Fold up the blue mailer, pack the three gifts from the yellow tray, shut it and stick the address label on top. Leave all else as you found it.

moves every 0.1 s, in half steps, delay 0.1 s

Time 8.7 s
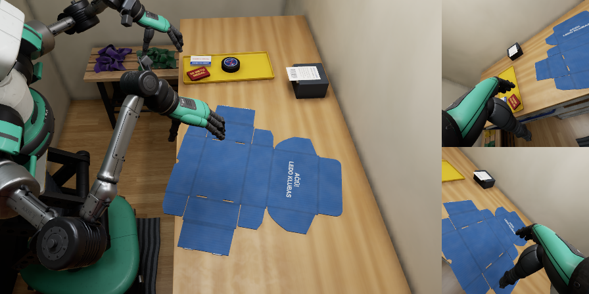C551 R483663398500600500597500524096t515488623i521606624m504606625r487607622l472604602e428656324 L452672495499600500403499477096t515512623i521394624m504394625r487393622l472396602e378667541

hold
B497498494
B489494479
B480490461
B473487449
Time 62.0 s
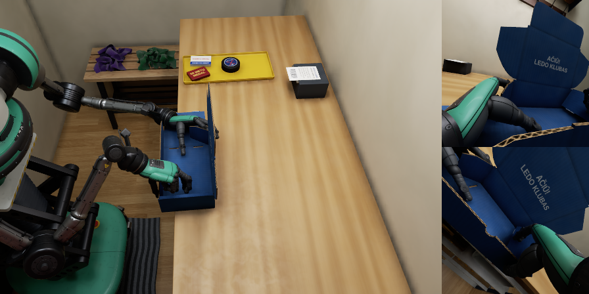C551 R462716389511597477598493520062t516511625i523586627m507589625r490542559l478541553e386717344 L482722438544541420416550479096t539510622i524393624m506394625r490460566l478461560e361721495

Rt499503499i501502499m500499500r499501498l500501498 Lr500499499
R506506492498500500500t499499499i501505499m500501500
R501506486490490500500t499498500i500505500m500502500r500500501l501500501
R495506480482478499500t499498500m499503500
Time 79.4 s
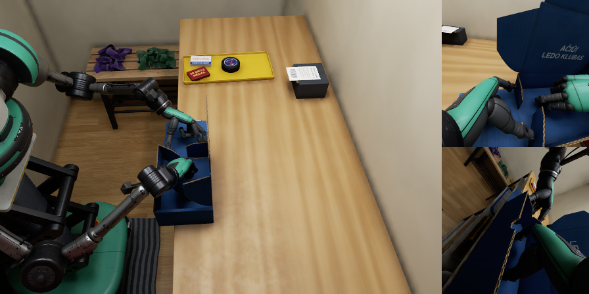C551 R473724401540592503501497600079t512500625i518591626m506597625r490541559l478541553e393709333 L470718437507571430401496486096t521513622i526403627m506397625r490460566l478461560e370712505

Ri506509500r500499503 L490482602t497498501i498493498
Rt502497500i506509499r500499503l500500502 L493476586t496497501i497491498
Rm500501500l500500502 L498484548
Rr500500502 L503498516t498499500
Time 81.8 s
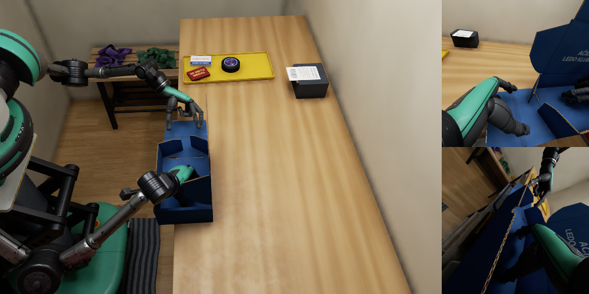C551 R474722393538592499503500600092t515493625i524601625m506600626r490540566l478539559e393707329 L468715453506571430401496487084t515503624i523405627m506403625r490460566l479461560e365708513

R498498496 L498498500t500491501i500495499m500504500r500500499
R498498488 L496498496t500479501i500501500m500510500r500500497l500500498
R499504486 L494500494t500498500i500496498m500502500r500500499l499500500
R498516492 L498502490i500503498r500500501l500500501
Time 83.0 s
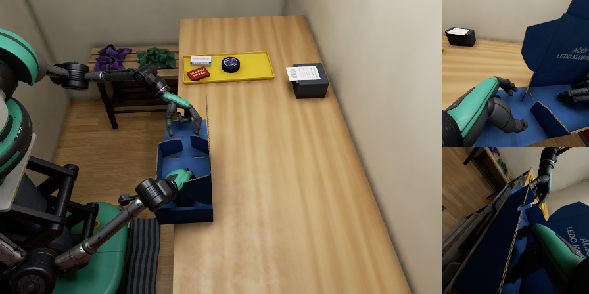C551 R473724391538592502503497600093t513492624i521601625m506600626r490540566l479539559e390709328 L468717447506571430401496487066t515493625i523410626m506413625r490459566l479461559e367710510

Ri505498501 L506508488500500502500t500496500i500507500m500505500
Rt504502500 L506508488t500497500i500504500m500504500
Ri506497501 L507506474i500504500m500502500
Ri506497501 L508504448i500500499m500502500
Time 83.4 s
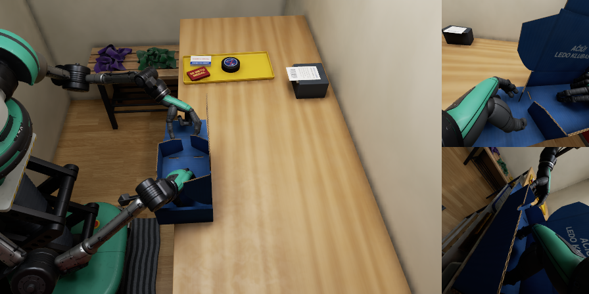C551 R474724391539592502504496600094t514492623i522601625m506600626r490540566l479539559e390709328 L468718443506571430401495487057t515489625i523415626m506418625r490460566l479461560e369711507

Rt504503501i506497501 L509502430t501491499i500505500m500505499r500500498l500500498
Ri506497501 L509500428500502500500t501488499i500505500m500506499r500500497l500500497
Rt504504502 L506502438t501491499i500504500m500504499r500500498l500500498
Ri506497501 L506502450t500501500i501500500m500498500l501500500
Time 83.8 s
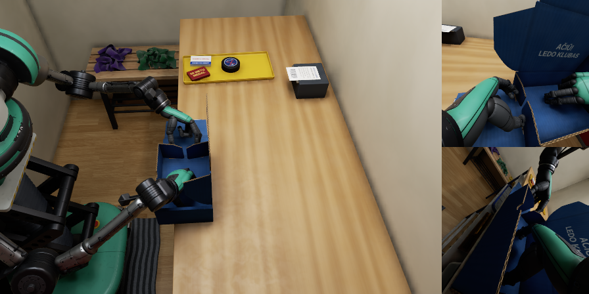C551 R474724391539592502504496600093t515492624i523601626m506600626r490540566l479539559e390708328 L469718429505571430401495488042t515479624i523420625m506424625r490460564l479461557e374713500

Ri506497500 L505502462t500509501i501497500m500494501r500500502l500500502
Rt504504501 L505502472t500515501i501492500m500489501
Rt504504501i506496500 L505502478498502500500t500508500i500498500m500496500
Ri506496500 L505502482t501511500i500493500m500494500l500500501
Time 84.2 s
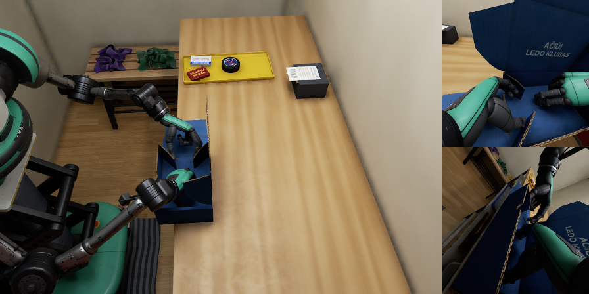C551 R474724391539592502504496600093t515492624i523601625m506600626r490540566l479539559e390708328 L469718422505571429401495489060t514490625i524415625m506415625r490460566l479461559e376714496

Rt504505502 L505502482500502498500t501506500i500498500m500499500
Ri506495501 L505504482t501512499i500491500m500493500
L505504482t501507499i500495500m500497500
Rt503506501i506495502 L505502484t501511499i500489499m500492500
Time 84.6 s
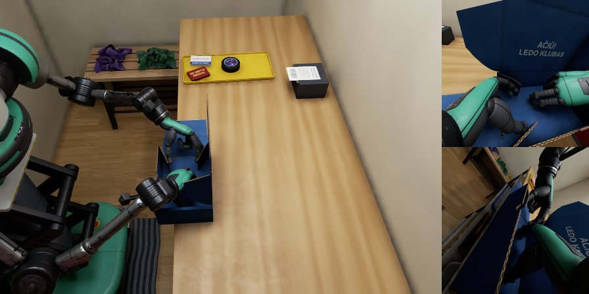C551 R474724391539592502504496600093t515492624i524601624m506600626r490540566l479539559e390708328 L470718419505571429401497490074t515499624i523409626m506410625r490460566l479461560e377715494

L505502486i500493499m500495500
L505502486500502500500t501512499i501488499m500492500
Ri506494502 L505502486t501507500i501493500m500496500
L507502486t501509499i501491499m500493500
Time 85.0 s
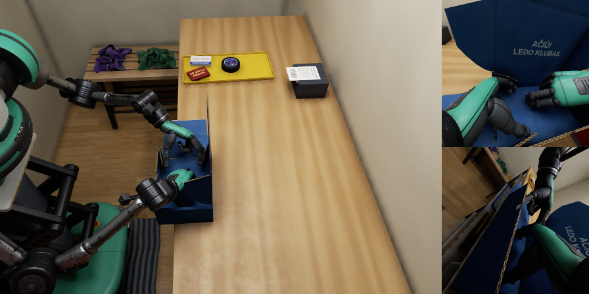C551 R474724391539592502504496600093t515492624i524601625m506600626r490540566l479539559e390708328 L470718415505571429401497490093t515509624i524398625m506403625r490460566l479461560e378715492

L504502490
Rt503506502 L502502494500500500500
L499502518t501506498i500498499m500498500
Rt503507501i506494501 L498504558i500499500
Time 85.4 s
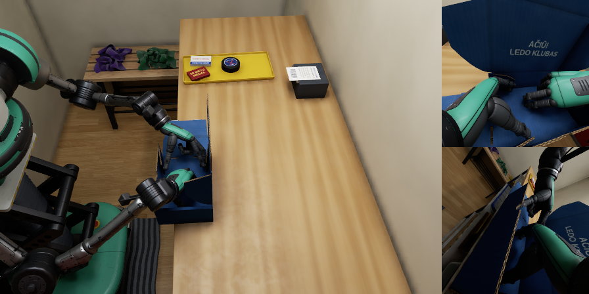C551 R474724391539592502504496600093t515493624i524601625m506600626r490540566l479539559e390708328 L470718415505571429400497491096t516509624i524394624m507398625r490460566l479461560e378715492

Ri506493501 L494502594t500508497m500498500
L492498604
L492490602t499505498i499500500
L492478598t500503499i499502501m500499500
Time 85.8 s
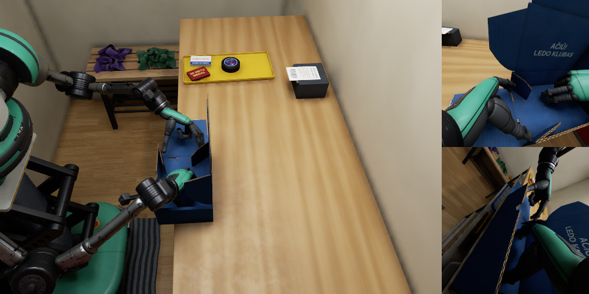C551 R474724391539592502504496600092t515493624i524601625m506600626r490540566l479539559e390708328 L468717435505571430401497490096t517515622i524393624m507396625r490460566l479461560e371712504

L495474578t499498501
Ri505493502 L499486538t499495502i500502501
Rt503506502 L504498510t499494502
hold
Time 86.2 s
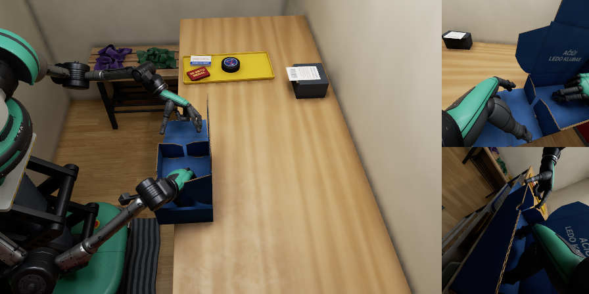C551 R474724391539592502505496600092t515494624i524601626m506600626r490540566l479539559e390708328 L466713445505571429400497491096t515512623i523395625m507396626r490460566l479461560e368709510

hold
Ri505493501
hold
L502502498
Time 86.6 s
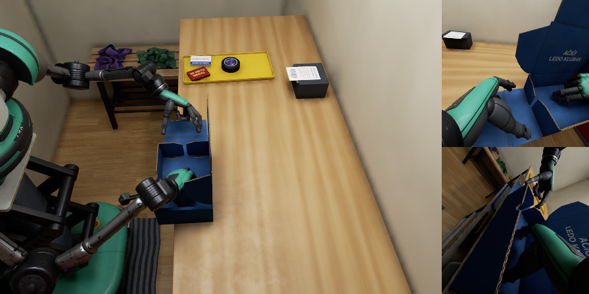C551 R474724391539592502505496600091t515494625i524601625m506600626r490540566l479539559e390708328 L466713446505571429400497491096t515510623i523395625m507396626r490460566l479461560e368709510

hold
Rt503505501
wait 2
L488510510505506486500
Ri505492502 L471518521511510472500
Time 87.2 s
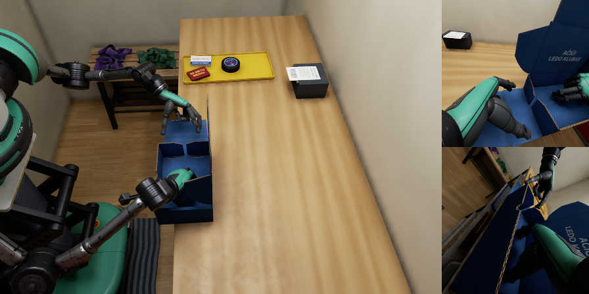C551 R474724391539592502505496600091t515494624i524601625m506600626r490540566l479539559e390708328 L466713445505571430400498491096t515510623i524395625m507396626r490460566l479461560e365709511

Rt503505501 L463522527515512467500
L463522525515514467500
L463524525513514466500e431480535
L463524525513512466500e431472535
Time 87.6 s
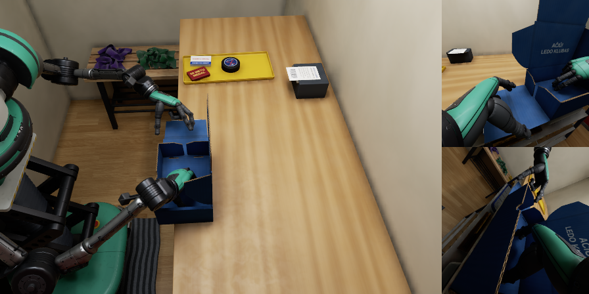C551 R474724391539592502504496600091t515494624i524600626m506600626r490540566l479539559e390709328 L458717451517575436403523502096t515510623i524395625m507396626r490460566l479461560e350707518

L463524525513512466500e437466534
Rt503504501 L463524525513514466500e443458536
L463526525515514467500e454442544
Ri505492501 L465524525513512468500e470424549
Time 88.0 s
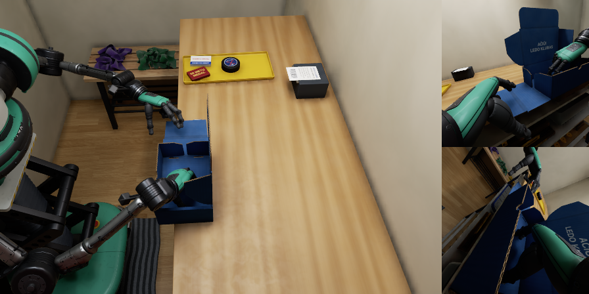C551 R474724391539592502505496600091t515494624i524600626m506600626r490540566l479539559e390709328 L449722456530575442413546515096t515510623i524395625m507396626r490460566l479461560e338698526

L471522523511510472500e469458523
L479520519511508476500
L479518515511508478500
L473518517511510476500
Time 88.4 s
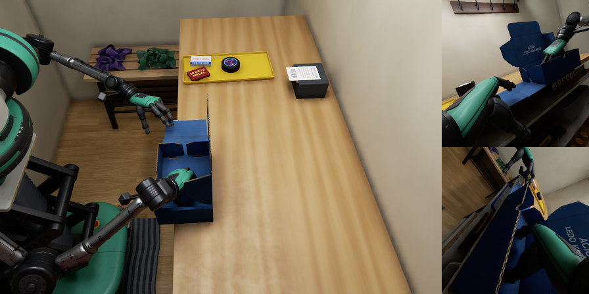C551 R474724391539592502504496600092t515493624i524600625m506600626r490540566l479539559e390709328 L443726460541573445425561525096t515510623i524395625m507396626r490460566l479461560e328700523

L465524521513512470500
L463530523515514469500
L467534523515514471500
L475550517511510476500
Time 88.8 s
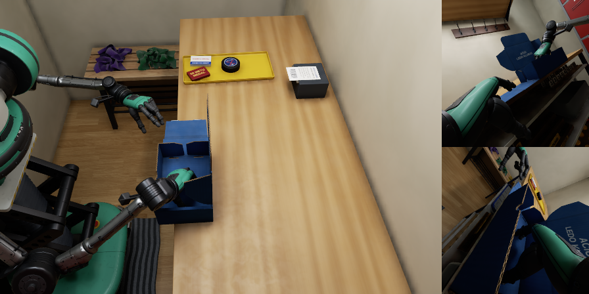C551 R474724391539592502504496600092t515493624i524600625m506600626r490540566l479539559e390709328 L436730465552568448443573537096t515510623i524395625m507396626r490460566l479461560e316712505

L486572511507506484500
Ri504493502 L506582504504504492500
L528580501
L562556500e564524497
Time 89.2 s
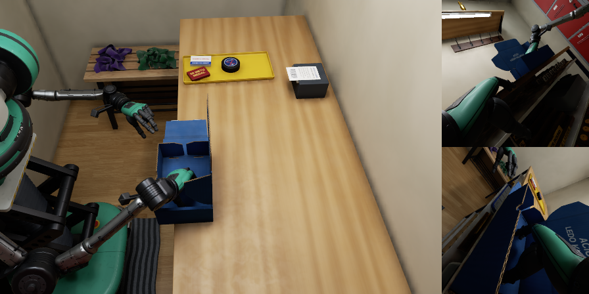C551 R474724391539592502504496600092t515493624i524600625m506600626r490540566l479539559e390709328 L434744467557564448453577542096t515510623i524395625m507396626r490460566l479461560e318719494

L588530501e586520511
L570510503
L532502503
L506476502
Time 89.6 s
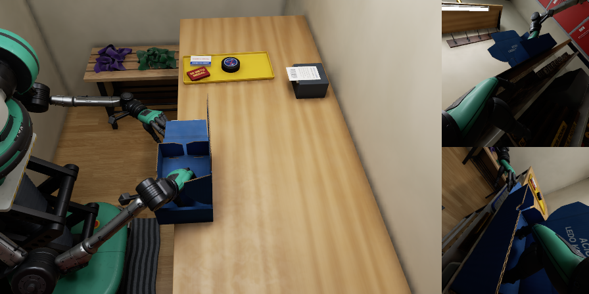C551 R474724391539592502504496600091t515493624i524600626m506600626r490540566l479539559e390708328 L447750467557564448452577543096t515510623i524395625m507396626r490460566l479461560e331722496

L502444500
L504422498
L504414494
L507406486502498502500e496466556
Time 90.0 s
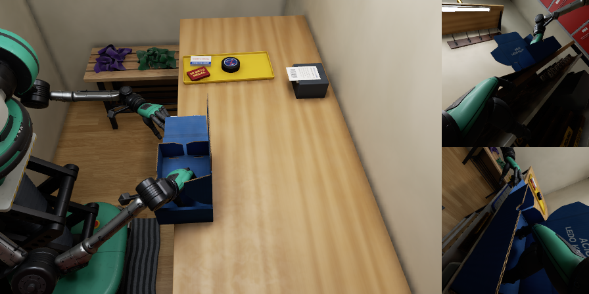C551 R474724391539592502504496600091t515494624i523600626m506600626r490540566l479539559e390708328 L447737467557565449452576543096t515510623i524395625m507396626r490460566l479461560e328719502

Ri505493501 L507402476506496506500e503448578
L507420470508494510500e511440578
L507446470508490510500e515440571
L507460472506488508500e523432569
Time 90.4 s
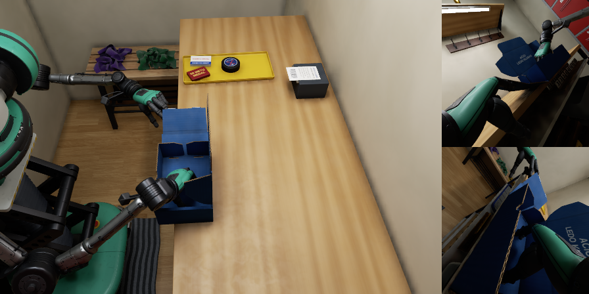C551 R474724391539592502504496600091t515493624i524600625m506600626r490540566l479539559e390708328 L448720462555570454446571545096t515510623i523397625m507396626r490460566l479461560e330706518

L505464468504490508500e524446551
L505464462504488506500e514506497
Ri505493502 L508470458502482506500e504568440
L510472458502478508500i501498499e508592410
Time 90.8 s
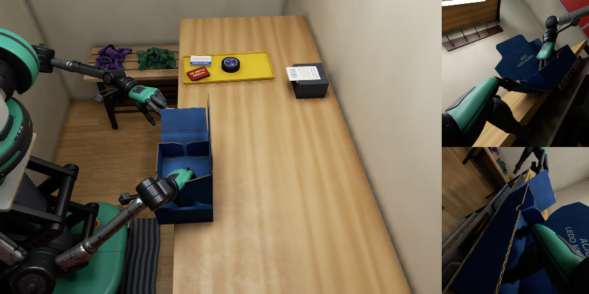C551 R474724391539592502504496600092t515493624i524600625m506600626r490540566l479539559e390708328 L448712455555575462439567542096t515510623i523397625m507396626r490460566l479461560e334706519

L514476455504474508500t500501500i501497499e518594391
L520480445504468508500e531590367
L526482437502462506500i501496499m500499500e536576353
L529486435500460506500e536554355
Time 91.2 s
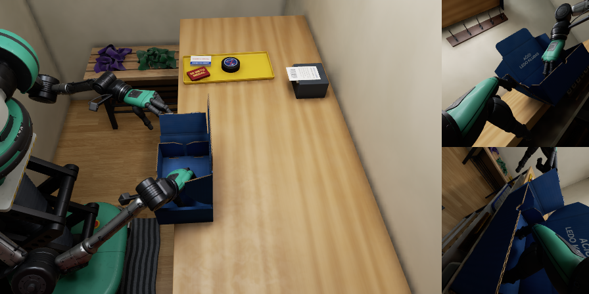C551 R474724391539592502504496600091t515494624i524600626m506600626r490540566l479539559e390709328 L451707445557578475427563529096t515511623i523395625m507396626r490460566l479461560e340725492

L526494437498462506500e535532381
L522498439500464504500e536516411
L518502443502464502500i501500500e533508427
L514504449502462502500e531502433
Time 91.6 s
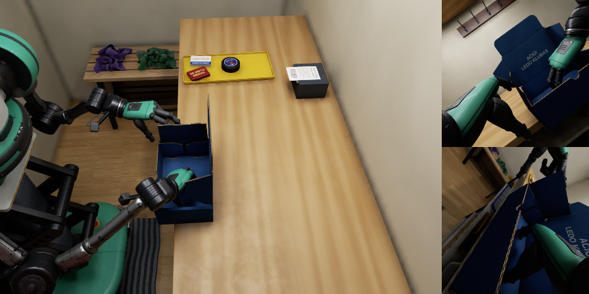C551 R474724391539592502504496600091t515494624i524600626m506600626r490540566l479539559e390709328 L455705433560580491421560506096t515511623i524394624m507395626r490460566l479461560e347729470

L514504455500472504500t500498501i500501501m500501500e534498455
L518506461502492506500t500492502i500503501m500504500r500500499l500500499e542494492
Rt504505502 L521512469502510510500t500484503i501507502m500509500r500500497l500500497e551492524
Ri506493501 L523516479503522516500t499500500i502501500m500501500r500500501l501500500e556488546
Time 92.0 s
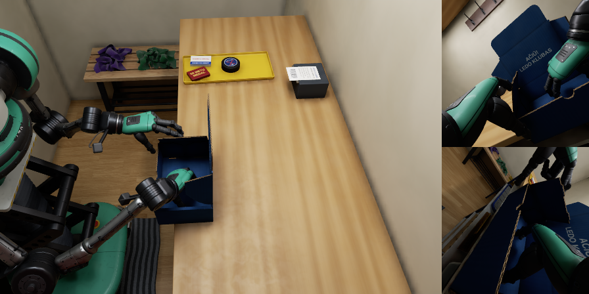C551 R474724391539592502504496600091t515494624i524600626m506600626r490540566l479539559e390708328 L458705424558581500419558494095t515507624i522397625m507397626r490460565l479461559e356728467

L523518485503528522500t500502500i502500500m500499500r500500501l500500501e562484550
L521520487503526528500t501506499i502498499m500497500e564478545
L517522487505520532500t501499501i502502501m500503500e567476531
Rt504503501 L513520486507512534500t500493501i501505501m500505500r500500499l500500499e567472517
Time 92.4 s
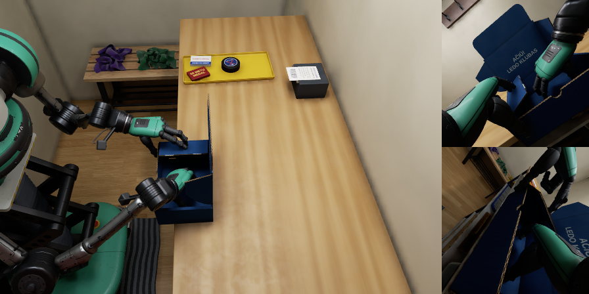C551 R474724391539592502504496600091t515494625i524600625m506600626r490540566l479539559e390708328 L460709420544590492411544509094t515507625i523398625m507398626r490460566l478461559e369724475

Rt503503501 L511522486509504534500t500491502m500506500r500499498l501500498e566470507
L512520488511498534500t500492502i500505501m500506500r500500497l501500497e564466498
L510520492515494531500t501491501i500504500m500507500e560464496
Rt503502500 L508520498521490523500t501491501r500500498l500499498e556464500
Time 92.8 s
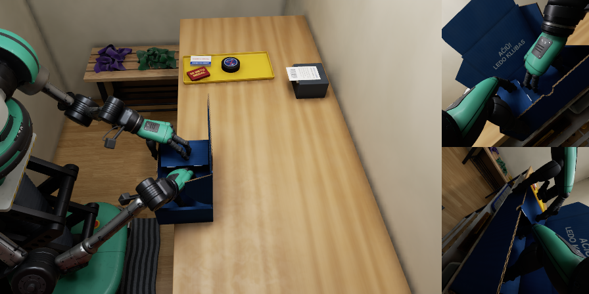C551 R474724391539592502504496600090t515495625i524600625m506600626r490540566l479539559e390708328 L461712418521598498403521513084t514502626i524404627m506402625r490460563l479461557e383717475

L508520506527490517500t501490501i500503500m500506500e552462508
L508520510534490511500t501490500i500503500m500507500r500499499e551456514
R500532498492498504500 L506518512528492507500t500489500i500504500m499508500r500499499e540462514
Rt503502500 L506512510514494503500t500488500i500504500m499509500r500499499l500500499
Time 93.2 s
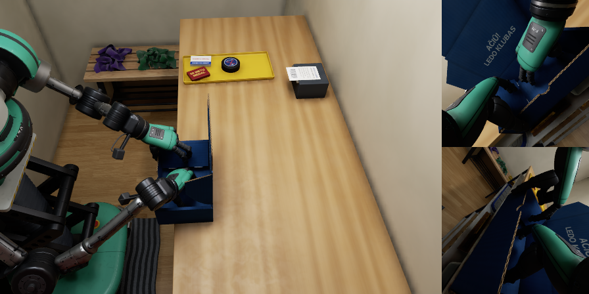C551 R474724391539592501505496600091t515494624i524601625m506600626r490540566l479539559e390709328 L460715419510598520401508510076t516497626i523408627m507405625r490459562l479460556e393708477

L508508508t499486500i500505500m499509500r499499498
R500532500 Lt498485499i500505500m499509500r499499497l500500498
Ri505492502 L508506506500500500500t498488499m499507500l500499498
Lt498493499i500499499m499503500r500499497l501499498
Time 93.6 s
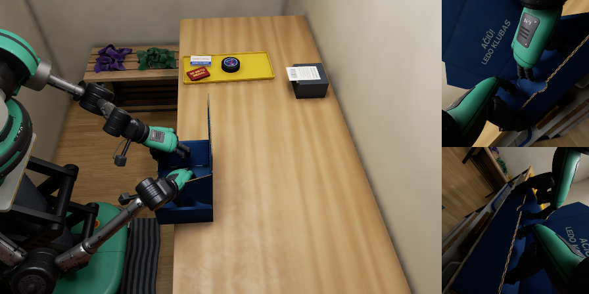C551 R474724391539592501505496600091t515494624i524601625m506600626r490540566l479539559e390709328 L460716420509597523401507509067t518494626i523414627m507411625r490458560l478460554e394708477

Lt498497500i500496500m499500501l501499498
Rt504501501 L508504504500500500500t497501500i500494500m499498501
L498504510510510500500t497502500i500495500m499497501
L485506517518524501500m499496500r500501501l500500501
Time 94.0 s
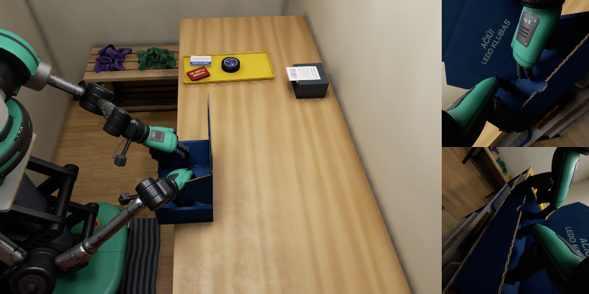C551 R474724391539592502504496600091t515494624i524600626m506600626r490540566l479539559e390709328 L460716420509597524401507510070t517496625i523410626m507412625r490458557l479459552e394707478

L483504519520532503500t499502500i500498499m499497500
L487504518518534505500t500503500m499499500r500500504
L495502516512534504500t500504499i500498499m499501500r500501504l501502505
L503504516508536506500t500501499i501500500m499503500r500501507l501502507
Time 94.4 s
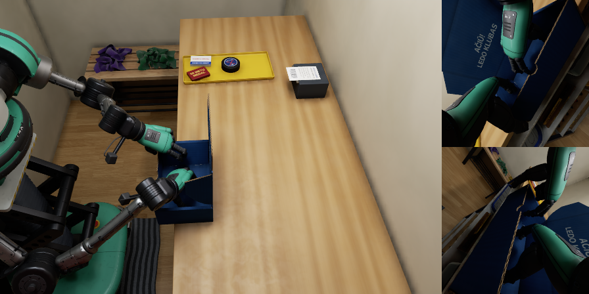C551 R474724391539592502504496600091t515493624i524600626m506600626r490540566l479539559e390709328 L456716424514593534406502533077t515498625i523408625m507404625r490458560l478459553e393706485

Rt503502501 L507504516506538508500t500496500i500503500l500502505
L511502514504538510500t500483501i500510501m499510500r500500501l500500501
L514502513506538510500t501470498i499516500m499516499r500500497l500500497
Rt503501500 L516504511506538508500t502468496i499517499m500519498r500500497
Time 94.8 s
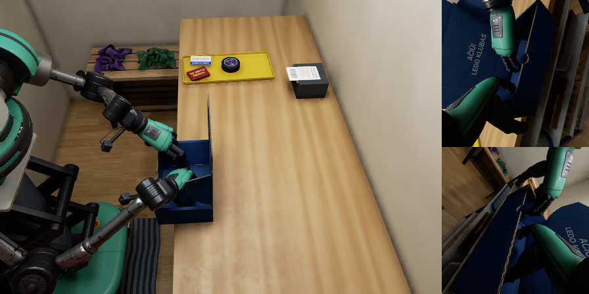C551 R474724391539592502504496600091t515494625i524600626m506600626r490540566l479539559e390709328 L457716427518592534418495558065t515490625i524413626m506407625r490459565l479461559e392704492

L516506509508538508500t500509499i500497499m500504500r500500502l500500502
Ri506494501 L520504507508536508500t498513500i501495500m500504501r500500502l500500502
Rt503501500 L524504505510536508500t497520500i501492500m500499501r500500502
L522506505510538508500t499504500i500501500m500504501r500500502l500500501
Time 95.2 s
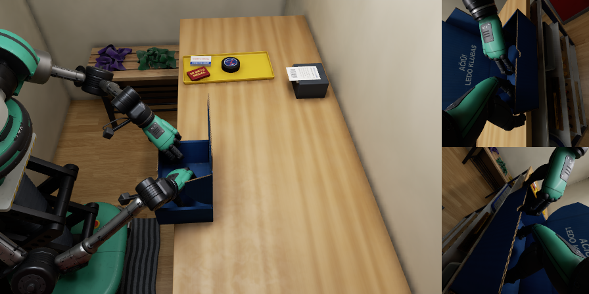C551 R474724391539592502504496600091t515493624i524600626m506600626r490540566l479539559e390709328 L460716428521592534438486577058t516488624i524417625m507415625r490459565l478461559e394701494

L520506503510538506500t500498500m500504500
L520506501512536506500t500496500m500501500
L520508497514536507500t500494500i500505500m500499500
L520510495514536505500t500495500i500505500
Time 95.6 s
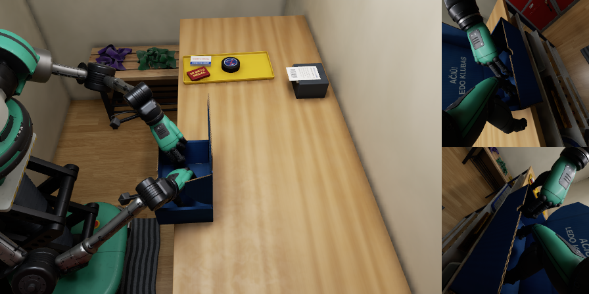C551 R474724391539592502504496600092t515493624i524600625m506600626r490540566l479539559e390709328 L463717429526590535462476589057t515490624i524418625m507417625r490459566l478461560e397697494

L518510495512532504500t500495500i500499500
L516510497510528504500t500494500i500498500
L514508497508520502500t500490500i500497500
L512508498506512502500t500496500
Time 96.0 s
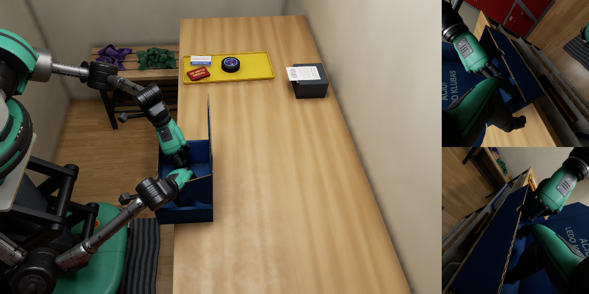C551 R474724391539592502504496600092t515493624i524600625m506600626r490540566l479539559e390709328 L466718427532588536484468593051t515483624i524419625m507416625r490459566l478461560e400694492

L510506500t500497500
L508506500500502500500t500497500
Ri506494501 Lt500497500
L506504502
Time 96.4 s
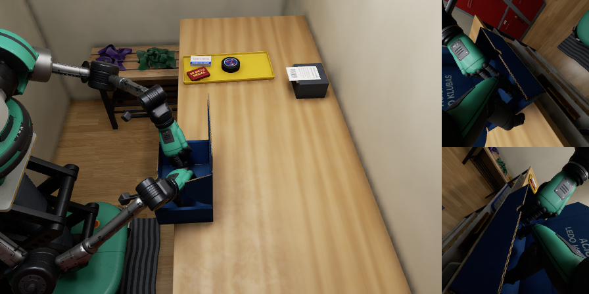C551 R474724391539592502504496600092t515493624i524600625m506600626r490540566l479539559e390709328 L467719427533587536488466593046t515478624i524418625m507416625r490459566l478461560e401694491

Rt502502501 Lt501489498i499507500m499507499r500500499l501500499
Lt502474491i499516498m499515496r500500497l501500497
Rt503503501i506495501 L504504500t504462484i498524496m499522494
Lt503468485m500516495r500500497
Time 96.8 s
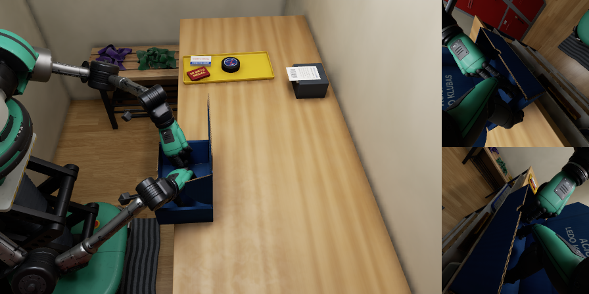C551 R474724391539592502504496600091t515493624i524600625m506600626r490540566l479539559e390709328 L468719428533587536487466593029t516469623i523425625m506426623r490460565l479461558e400694492

Lt503466485i498521495m500515496r500500497l501500498
Lt503466484i499520495m500514496l501500498
Lt504465484m500513497r500500497l500500498
Rt502503501 L502504490498500500500t504464482i499515495m499511497r500500497l500500498
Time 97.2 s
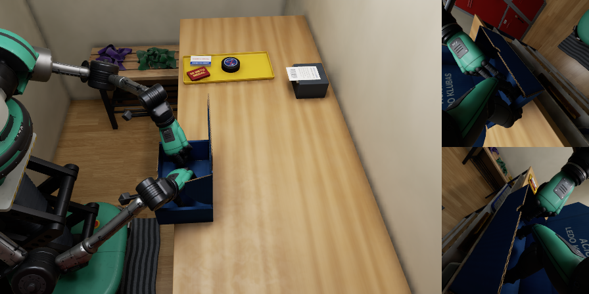C551 R474724391539592502504496600092t515493624i524600625m506600626r490540566l479539559e390709328 L468719429533587536487466593014t516465622i523436624m506436621r490460561l480461555e400694492

Lt504464482l500500498
Ri506496501 L502504488496502502500m499508497r500499497l500499498
Rt502504501 L505502486494502502500i499508498m500506498l500499498
Ri506498501 L504504488492500500500i499510497m500507497
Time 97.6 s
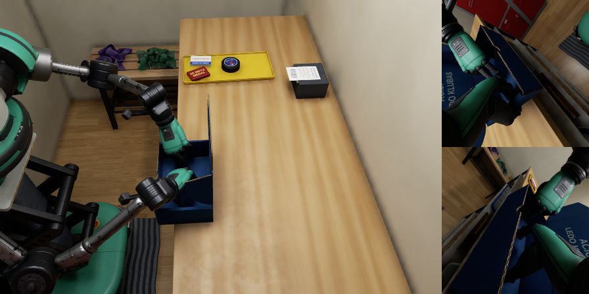C551 R474724391539592502504496600090t515494625i523598626m506600626r490540566l479539559e390709328 L467719429533588535487468594005t516461622i522441622m505441621r490459558l479460553e400694493

L504502490492500500500r499499498l500499499
Ri507500501 L504502492492502500500m500508496l500499499
L504502492494502500500
Rt502502501i507501500 L504502492494500500500i498511495r500498499l500499499
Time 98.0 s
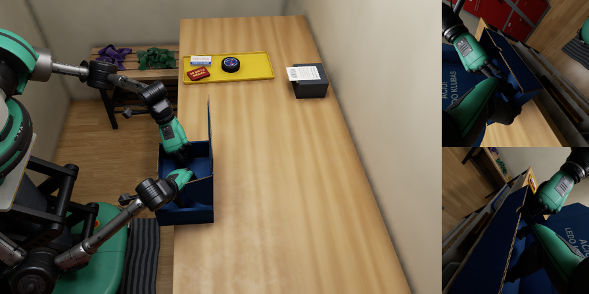C551 R474724391539592502504496600089t515494625i523597627m506600626r490540566l479539559e390709328 L468719429533589530487473595005t516460622i523441623m505440621r490458556l478459551e398695494

Rt502501500i507502499 L504500492492500500500
Ri507504498 L504500492492502500500
Ri508506498
Rt503500500i508508497 Lt505469483m500509496
